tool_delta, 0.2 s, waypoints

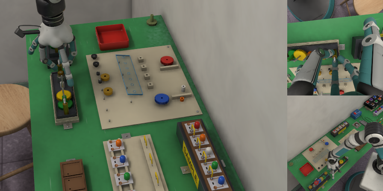R -245 842 1096, 0 100 0, 73 0 69, 16, tips 0 -16 147, 102 -33 138, 9 12 147, -10 13 147, -102 -33 138. Base. Camera 904, 1 66 75, 100 -1 0

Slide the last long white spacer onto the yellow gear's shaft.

R500500471500500500509t500497500i508497494m503504500r498504500l492498494
